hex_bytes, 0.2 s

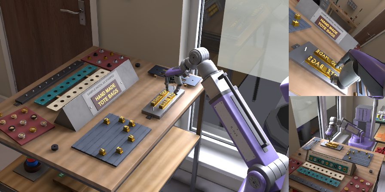R 133 956 1498, -1 100 1, -85 -1 53, 8, tips 15 27 122, 15 68 123, 7 33 73, -8 29 68, -17 31 59. Base. Camera 1021, 1 55 83, 100 -1 0

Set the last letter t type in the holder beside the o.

A257F679D800800800E4980080080080080080080080283580080080080780B829800800800
